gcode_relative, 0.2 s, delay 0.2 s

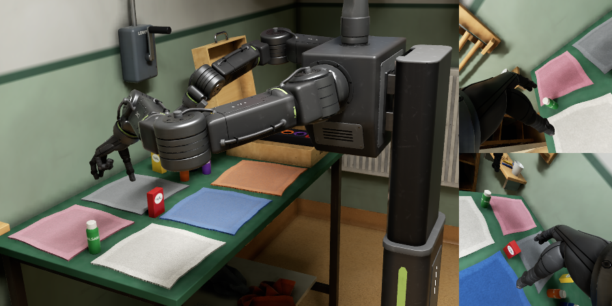R 533 53 1024, 0 0 -100, 92 39 0, 80, tips 13 -6 105, 20 85 106, 5 88 106, -9 33 55, -18 32 50. L 543 304 1025, 0 -1 -100, -99 -16 0, 80, tips 13 6 105, 20 -85 106, 5 -87 106, -8 -34 55, -18 -33 50. Base. Camera -351 1306 1532, 47 -82 -33, -87 -48 -4

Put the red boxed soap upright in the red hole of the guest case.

T1 G91 G1 X10.6 Y8.0 Z-16.3 A0.0 B-0.1 C-4.3 S68.8
T1 M100 (thumb) 0.0 -6.0 -1.6
T1 M100 (index) -0.2 3.7 -1.3
T1 M100 (ring) 0.0 0.1 1.4
T1 M100 (little) -0.1 0.1 1.4
T2 G91 G1 X11.8 Y6.9 Z-13.8 A0.0 B-0.2 C-1.7 S69.5
T2 M100 (thumb) 0.0 0.9 -0.7
T2 M100 (index) -0.1 -1.3 -0.4
T2 M100 (middle) 0.0 2.6 0.1
